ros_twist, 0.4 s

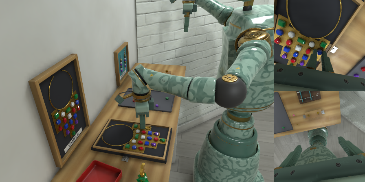R 333 -100 300, 0 0 -100, 0 -100 0, 110. L 460 440 34, -1 0 -100, 26 -97 -1, 14. Base. Camera 301 1080 558, 23 -84 -49, -97 -25 -4

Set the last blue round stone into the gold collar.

right_twist: {linear: {x: 0.000, y: 0.000, z: 0.000}, angular: {x: 0.00, y: 0.00, z: 0.00}}
right_gripper: {position: 0.110}
left_twist: {linear: {x: -0.002, y: -0.001, z: -0.010}, angular: {x: 0.00, y: 0.00, z: 0.02}}
left_gripper: {position: 0.029}
cmd_vel: {linear: {x: 0.000, y: 0.000}, angular: {z: 0.000}}
